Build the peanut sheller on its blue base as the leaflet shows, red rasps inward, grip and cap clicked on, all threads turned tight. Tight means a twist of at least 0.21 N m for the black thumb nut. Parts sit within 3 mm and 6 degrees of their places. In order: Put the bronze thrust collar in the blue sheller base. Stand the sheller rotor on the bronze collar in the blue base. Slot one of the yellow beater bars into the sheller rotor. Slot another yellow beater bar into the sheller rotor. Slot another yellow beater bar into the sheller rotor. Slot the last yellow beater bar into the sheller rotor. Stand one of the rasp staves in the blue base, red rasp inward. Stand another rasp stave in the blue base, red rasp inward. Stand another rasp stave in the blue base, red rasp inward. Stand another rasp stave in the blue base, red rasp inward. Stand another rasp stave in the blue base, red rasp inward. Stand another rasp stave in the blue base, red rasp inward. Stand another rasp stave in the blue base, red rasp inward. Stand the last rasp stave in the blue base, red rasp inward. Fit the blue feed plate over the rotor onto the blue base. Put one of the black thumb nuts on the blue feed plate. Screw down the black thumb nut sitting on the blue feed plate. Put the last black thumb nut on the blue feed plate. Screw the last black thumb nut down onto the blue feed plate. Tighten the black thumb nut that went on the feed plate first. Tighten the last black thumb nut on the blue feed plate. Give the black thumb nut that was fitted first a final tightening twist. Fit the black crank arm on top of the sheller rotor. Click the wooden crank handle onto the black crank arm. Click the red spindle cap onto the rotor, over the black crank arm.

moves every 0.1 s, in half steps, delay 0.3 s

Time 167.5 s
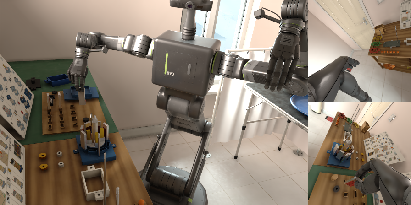C528 R430654558499600500499500400005t515536624i524555626m506556625r490543556l478542551e428628659 L596584459500600500540500591096t515512623i521394624m504394625r487393622l472396602e644600502

R579484408501406497500
R574490399499406498500
R568498390499408496500
R563510386499410498500e513456301
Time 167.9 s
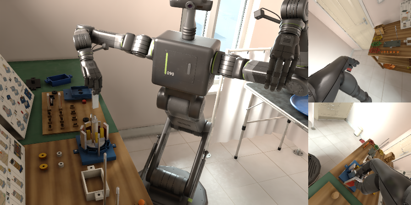C528 R448649543499600499561500421005t515536624i524555626m506556625r490543556l478542551e417614639 L595584459500600500540500591096t515512623i521394624m504394625r487393622l472396602e644599502

R553528395499418498500e528478320
R538546420499438498500
R523564450497460499500
R508578480
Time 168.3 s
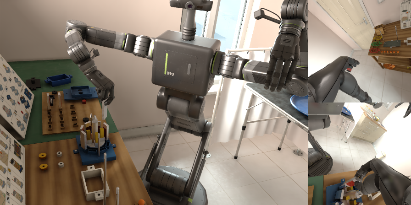C528 R461650521501600500596499473005t515536624i524555626m506556625r490543556l478542551e414601602 L595584459500600500540500592096t515512623i521394624m504394625r487393622l472396602e644600502

R499574498498496501500e501532485
R497558503e500520494
R499536503
R500518500
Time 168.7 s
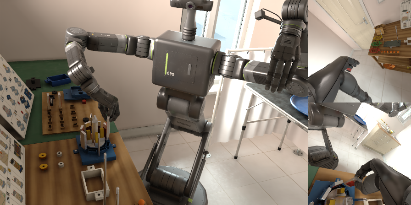C528 R466664511502600500600498497005t515536624i524555626m506556625r490543556l478542551e418604581 L596585459500600500540500591096t515512623i521394624m504394625r487393622l472396602e644599502

R501508502
R499502503
hold
R499500503
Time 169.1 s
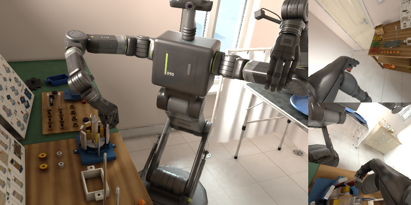C528 R465671511502600500600498497005t515536624i524555626m506556625r490543556l478542551e418608580 L596584459500600500540500591096t515512623i521394624m504394625r487393622l472396602e644600502

hold
hold
hold
hold
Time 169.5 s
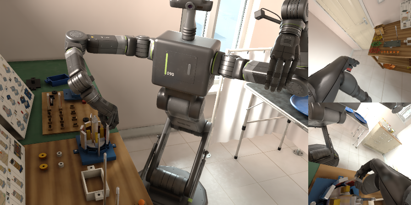C528 R465672511502600500600498497005t515536624i524555626m506556625r490543556l478542551e418608580 L596584459500600500540500591096t515512623i521394624m504394625r487393622l472396602e644600502

hold
R499496504
R500496506
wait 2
R499498503
hold
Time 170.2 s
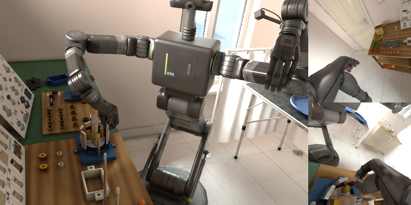C528 R465672512502600500600498497005t515536624i524555626m506556625r490543556l478542551e418608580 L596584459500600500540500591096t515512623i521394624m504394625r487393622l472396602e644600502

hold
R499500503497506499500
R501502502496512499500
R501504502
R501504502
R501506502
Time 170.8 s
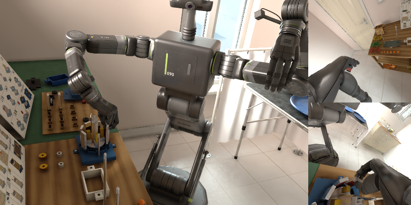C528 R465672512502600499600498495005t515536624i524555626m506556625r490543556l478542551e418608581 L596584459500600500540500591096t515512623i521394624m504394625r487393622l472396602e644600502

R503504501i497489496m499491495
R502504499
R500504500
R499508503
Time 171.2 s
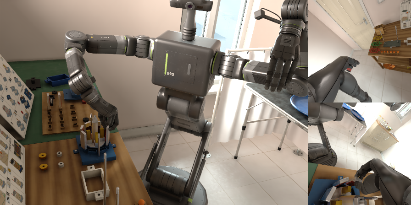C528 R465673512502600498600498492005t515536624i524555626m506556625r490543556l478542551e417609582 L596584459500600500540500591096t515512623i521394624m504394625r487393622l472396602e644600502

R499512504
hold
R499502503
hold
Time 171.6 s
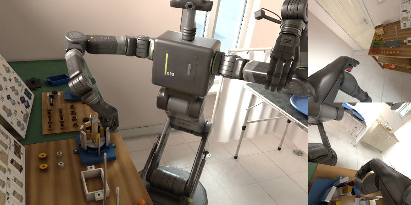C528 R466675511502600498600498492005t515535624i523555626m506556625r490543556l478542551e417610582 L596584459500600500540500591096t515512623i521394624m504394625r487393622l472396602e644600502

hold
hold
R501502502
R501506502t502513496i499492497m500494497
Rt501504499i500497499m500498499
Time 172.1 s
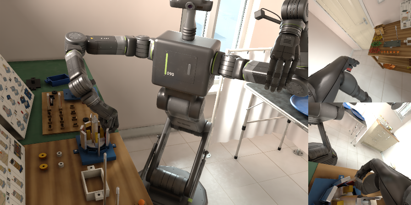C528 R466676511502600498600498492005t515535624i523555626m506556625r490543556l478542551e417610582 L596584459500600500540500591096t515512623i521394624m504394625r487393622l472396602e644600502

R499500503t500499500i500501500m500501500
Rt500499500i499502500m500501500
Rt500499500i499502500m500502500
Rt500498500i499502500m500502500
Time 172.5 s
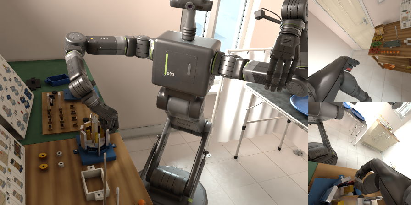C528 R466677511502600498600498492006t515534624i524555626m506556625r490543556l478542551e417611582 L596584459500600500540500591096t515512623i521394624m504394625r487393622l472396602e644600502

Rt500496500i500504500m500504500
Rr500500501
Rt500499500i501505500m500503500r500498503l500499504
Rt500501500r500497503
Rr500498503l500499504
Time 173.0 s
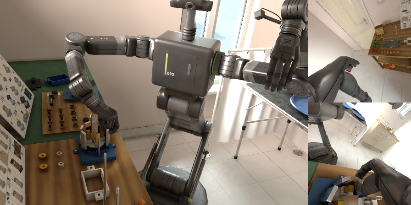C528 R465677511502600498600498492014t515531624i523559626m506560625r490543556l478542551e417611582 L596584459500600500540500591096t515512623i521394624m504394625r487393622l472396602e644600502

hold
Rr500501503
Ri500499499r500501503l500500502
R501494502r500500504
R499474504499502498500r500500504e499484504
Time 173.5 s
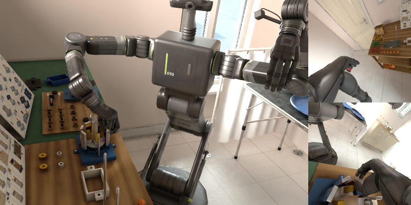C528 R465677511502600498600498492017t515531624i524563626m506562625r490540560l478540555e417611582 L596584459500600500540500591096t515512623i521394624m504394625r487393622l472396602e644600502

R499454511499506498500r500500502l501500501
R491448537500522500500r500500502l501500501
R484454566501542502500t500497500i500503500m500503500
R472464598501562502500l500499501
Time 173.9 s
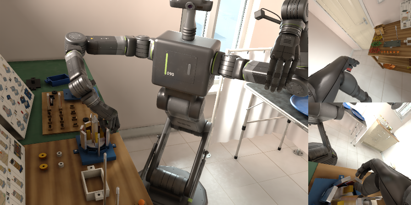C528 R466675512502600498600498492016t515531624i524562625m506562625r490540564l478540557e417610582 L596584459500600500540500591096t515512623i521394624m504394625r487393622l472396602e644600502

R465470615500576500500m500503500
R458478624500586500500
R452482622501590497500l501500501
R444488614501592497500
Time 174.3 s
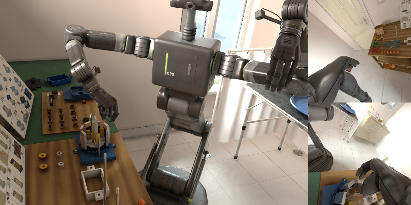C528 R463666523500600498594499466020t515529624i524564625m506564625r490540566l479540558e413606601 L596584459500600500540500591096t515512623i521394624m504394625r487393622l472396602e644600502

R435490607502592499500e573592672
R426494601504594499500e587592646
R418496595504594499500e594578620
R408498590504594499500e592556596
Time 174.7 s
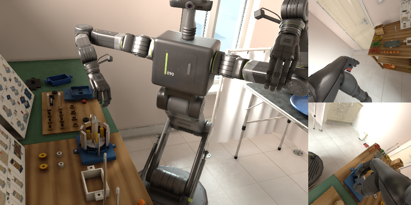C528 R453663547500600497557497418022t515528624i524565625m506565625r490540566l479539559e417616642 L595584459500600500540500591096t515512623i521394624m504394625r487393622l472396602e644600502

R401502582504592501500e578542569
R396504573504592499500e560528545
R388506568504592499500e539512527
R381512561504590499500e519506513
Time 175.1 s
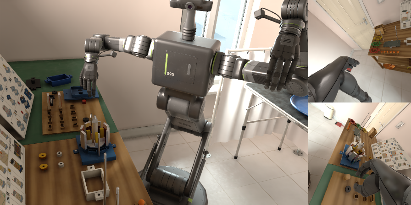C528 R437662567500600497494497400022t515528624i524565625m506565625r490540566l479540560e436633668 L596584459500600500540500591096t515512623i521394624m504394625r487393622l472396602e644600502

R379516554504588499500e497496497
R381522542502582499500e480490486
R393528532503572501500e473488482
R420532521503552501500e475488481
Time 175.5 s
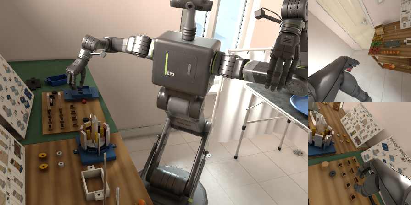C528 R416663581500600499436499423022t515528624i524565625m506565625r490540566l479540560e446637675 L596584459500600500540500591096t515512623i521394624m504394625r487393622l472396602e644600502

R451534512503530501500e485494488
R479528505503514501500
R492516501
hold
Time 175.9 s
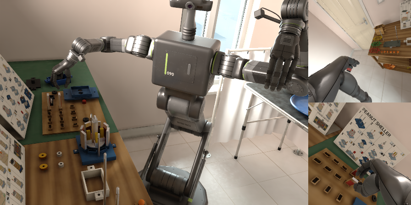C528 R395668589500600498407500463022t515528624i524565625m506565625r490540566l479540560e443636672 L595584459500600500540500591096t515512623i521394624m504394625r487393622l472396602e644600502

R499502498
hold
hold
hold
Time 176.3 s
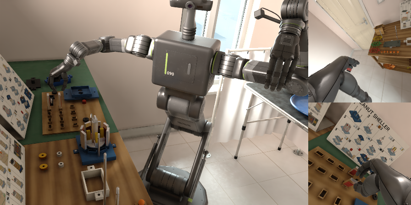C528 R393672590500600499405499469022t515528624i524565625m506565625r490540566l479540560e442635672 L596584459500600500540500591096t515512623i521394624m504394625r487393622l472396602e644600502

hold
hold
R501500496
hold
R501500496
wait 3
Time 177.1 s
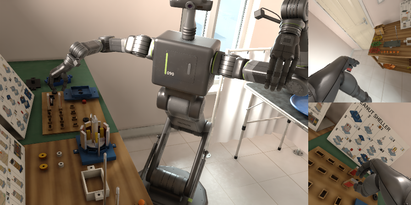C528 R393673589499600500405499468022t515528624i524565625m506565625r490540566l479540560e442635672 L596584459500600500540500591096t515512623i521394624m504394625r487393622l472396602e644600502

R497518499502500499500
R497534499
R497538499501498497500
R499526498
R500512500500500500500
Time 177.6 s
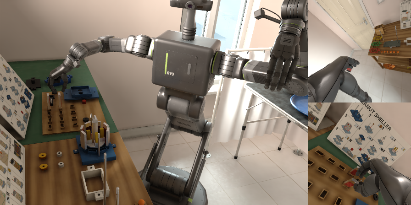C528 R393675589500600500405500468022t515528624i524565625m506565625r490540566l479540560e441635672 L596584459500600500540500591096t515512623i521394624m504394625r487393622l472396602e644600502

hold
hold
Rt500503500i500499500m500497500
R499500498t500505500i500496500m500495500
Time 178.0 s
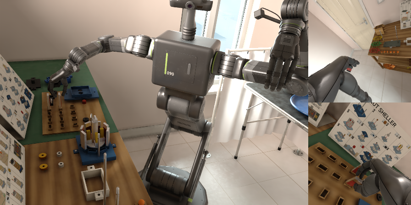C528 R392680589500600500405500468022t515528624i524565625m506565625r490540566l479540560e441635672 L595584459500600500540500591096t515512623i521394624m504394625r487393622l472396602e644600502

Rt500505500
Rt500505500i500496500m500495500
Rt500505500i500496500m500495500
Rt500505500i500496500m500495500
Rt500505500i500496500m500495500
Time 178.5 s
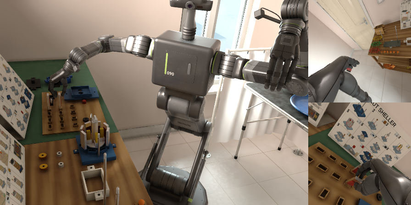C528 R392680589500600500405500468015t515532624i524562625m506561625r490540566l479540560e442635672 L596584459500600500540500591096t515512623i521394624m504394625r487393622l472396602e644600502

Rt500500499i500496500m500500499
Rt500503499i499500500m500498499
Rt501510497i499498499m500495498r500500499l500500499
Rt502517495i499495498m499492497r500500497l500500497
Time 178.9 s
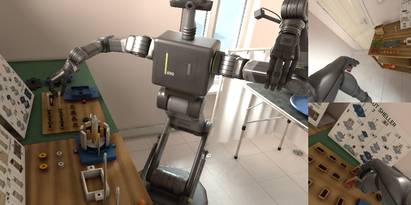C528 R392680589500600500405500468008t515535625i524558625m506557626r490540566l479540560e442635672 L596584459500600500540500591096t515512623i521394624m504394625r487393622l472396602e644600502

Rt502520493i499492497m499491496
Rt502518493r500500497
Rm499490496r500500497l501500498
Rl501501498
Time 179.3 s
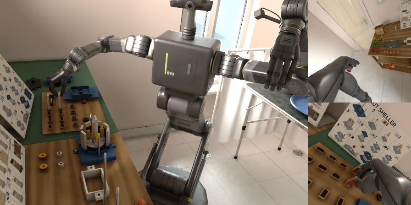C528 R392680589500600500405500468006t515537625i523558625m507557626r490540565l479540559e442635672 L596584459500600500540500591096t515512623i521394624m504394625r487393622l472396602e644600502

Rr500500497l501501498
Rr500500497l500500498
hold
R499496498t501518494r500501497l500500498
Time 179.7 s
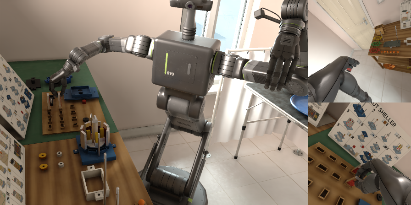C528 R392680589500600500405500468005t515537624i524558625m506557626r490540561l479540555e442635672 L596584459500600500540500591096t515512623i521394624m504394625r487393622l472396602e644600502

R499492498
R499486498e499506498
R502482499m500491495r499501499l500501499
R503464497500498500500
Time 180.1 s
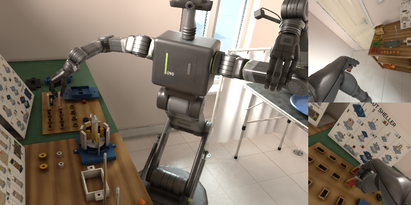C528 R392680589500600500405500468005t515537624i524558625m505556626r490540558l479540553e442635672 L596584459500600500540500591096t515512623i521394624m504394625r487393622l472396602e644600502

R509438495500496500500
R525416487500488500500r500501499l500501499e491496492
R550402479500476500500e490500489
R571400467500464500500e484498484
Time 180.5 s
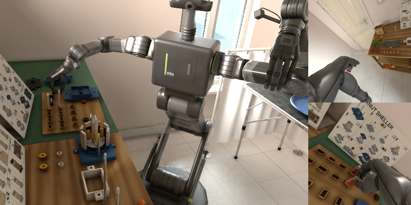C528 R393674589500600500406500467005t515537625i524558625m506557626r490541557l478541552e441635672 L595584459500600500540500591096t515512623i521394624m504394625r487393622l472396602e644600502

R588408460502456499500e475490481
R597422450502450499500e466486475
R600434441500444500500e460482463
R600442433500440500500e453472455
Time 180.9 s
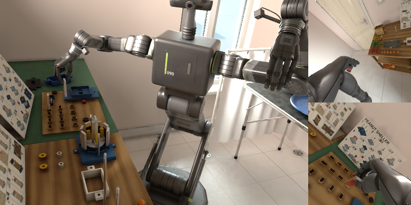C528 R404655584500600500413500451005t515537625i524558625m506557626r490542556l478542551e440635670 L596584459500600500540500591096t515512623i521394624m504394625r487393622l472396602e644599502

R600448426499438498500e447460444
R596454417499436498500e442450435
R591460408499434498500e442440422
R587468401499432498500
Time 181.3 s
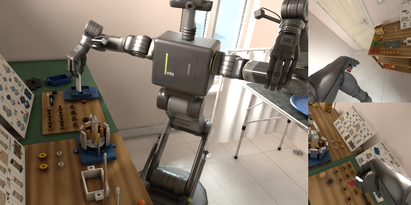C528 R424643573499600500438500421005t515537625i524558625m506557626r490542556l478542551e432631663 L596584459500600500540500591096t515512623i521394624m504394625r487393622l472396602e644600502

R582472394499430498500
R572478389499432498500
R566484383497432499500
R558492377497432497500t500517494i498491497r500501500
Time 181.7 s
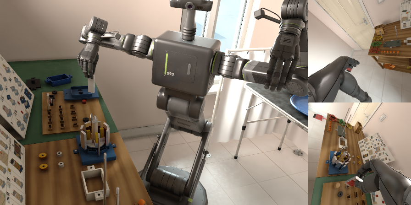C528 R442635554499600500480500402005t515537625i524558625m506557626r490542556l478542551e420619648 L596584459500600500540500591096t515512623i521394624m504394625r487393622l472396602e644600502

R548500374497434497500e490446377
R539510373497436499500
R531522373497440499500
R525542386497448499500
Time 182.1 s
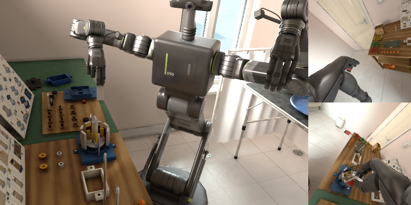C528 R455632531500600500528500404005t515537625i523558625m506557626r490543556l478542551e414605625 L596584459500600500540500591096t515512623i521394624m504394625r487393622l472396602e644600502

R514558411497460499500
R507578445497474499500
R500600475e501536472
R498612494e496538495
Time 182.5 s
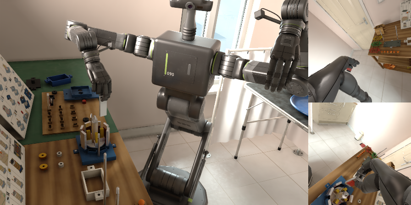C528 R461638507501600500563500422005t514537625i523557625m506557625r490543556l478542551e414599598 L596584459500600500540500591096t515512623i521394624m504394625r487393622l472396602e644600502

R499608503e496540499
R499588503e496534501
R499566503e500524494
R500538500
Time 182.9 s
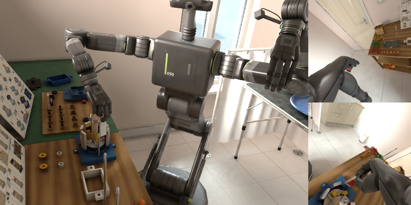C528 R461658501501600499569499428005t514537625i523557625m506557625r490543556l478542551e415606590 L596584459500600500540500591096t515512623i521394624m504394625r487393622l472396602e644600502

R501520502
R501506502
hold
R499500503
